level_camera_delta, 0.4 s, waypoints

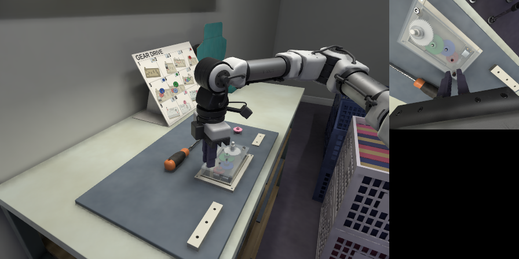R 35 351 494, -2 100 1, 38 2 -93, 14. Camera 418, 0 47 88, 100 0 0

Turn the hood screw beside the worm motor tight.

R499500501501397500500
